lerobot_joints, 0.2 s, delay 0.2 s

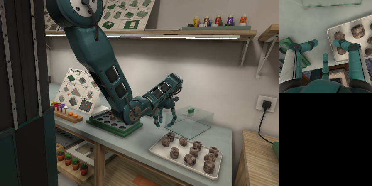R joints -48 25 91 34 -92 130, 346 384 82, 0 1 -100, 29 -96 -1, 48, tips 0 -32 153, 28 16 152, -28 16 153. Torso joints 727. Base. Camera 289 -395 421, -9 97 -24, 99 11 7
{"j1.pos": -47.6, "j2.pos": 25.0, "j3.pos": 91.5, "j4.pos": 33.8, "j5.pos": -92.3, "j6.pos": 129.8, "grip.pos": 32, "thumb_x.pos": 0.0, "thumb_y.pos": -32.0, "thumb_z.pos": 152.5, "index_x.pos": 27.9, "index_y.pos": 16.1, "index_z.pos": 152.4, "middle_x.pos": -27.9, "middle_y.pos": 16.1, "middle_z.pos": 152.5, "t1.pos": 727.0, "forward.pos": 0.0, "left.pos": 0.0, "turn_left.pos": 0.0}

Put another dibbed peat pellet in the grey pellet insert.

{"j1.pos": -35.7, "j2.pos": 31.1, "j3.pos": 79.6, "j4.pos": 37.1, "j5.pos": -94.0, "j6.pos": 117.9, "grip.pos": 32, "thumb_x.pos": 0.0, "thumb_y.pos": -32.1, "thumb_z.pos": 152.5, "index_x.pos": 27.4, "index_y.pos": 15.8, "index_z.pos": 152.3, "middle_x.pos": -27.5, "middle_y.pos": 15.9, "middle_z.pos": 152.4, "t1.pos": 727.0, "forward.pos": 0.0, "left.pos": 0.0, "turn_left.pos": 0.0}
